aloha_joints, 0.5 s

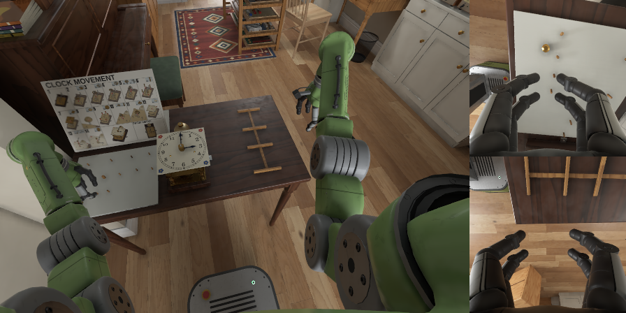R joints 22 22 70 20 59 -146 36, 570 -394 214, 0 0 -100, 100 0 0, 70, tips 19 -43 147, 18 43 147, -18 43 147, -18 -43 147. L joints 28 13 48 43 48 -131 -154, 530 434 71, 0 -1 -100, 99 11 -1, 26, tips 19 21 146, 18 -21 147, -18 -21 147, -18 20 147. Torso joints 695. Base. Camera 104 -15 751, 55 -12 -82, -21 -98 0
[0.489, 0.227, 0.835, 0.746, 0.835, -2.284, -2.689, 0.20, 0.019, 0.021, 0.146, 0.018, -0.021, 0.147, -0.018, -0.021, 0.147, -0.018, 0.020, 0.147, 0.384, 0.376, 1.225, 0.353, 1.021, -2.546, 0.634, 0.55, 0.019, -0.043, 0.147, 0.018, 0.043, 0.147, -0.018, 0.043, 0.147, -0.018, -0.043, 0.147, 0.695, 0.000, 0.000, 0.000]

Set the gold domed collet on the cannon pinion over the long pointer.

[0.566, 0.323, 0.697, 0.712, 0.746, -2.155, -2.791, 0.20, 0.019, 0.021, 0.146, 0.018, -0.020, 0.147, -0.018, -0.021, 0.147, -0.018, 0.021, 0.147, 0.383, 0.376, 1.225, 0.353, 1.021, -2.546, 0.634, 0.55, 0.019, -0.043, 0.147, 0.018, 0.043, 0.147, -0.018, 0.043, 0.147, -0.018, -0.043, 0.147, 0.695, 0.000, 0.000, 0.000]
